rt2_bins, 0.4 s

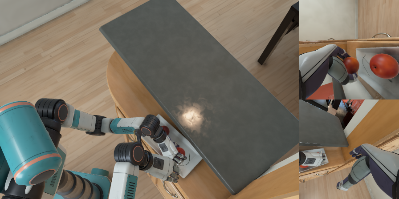R 473 69 354, 0 0 -100, 100 0 0, 93, tips 15 -10 122, 21 103 119, 4 105 123, -13 105 119, -28 101 98. L 539 201 100, 65 23 -73, -28 96 6, 52, tips 15 -16 122, 22 -82 123, 4 -83 123, -12 -79 120, -28 -80 107. Camera 467 -145 1374, -8 42 -90, 99 16 -1

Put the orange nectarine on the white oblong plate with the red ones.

0 128 128 128 128 128 128 0 128 128 128 128 128 128 128 128 128 128 128 128 128 128 128 133 133 114 128 128 128 152 129 128 128 127 129 129 128 128 128 128 128 128 128 128 128
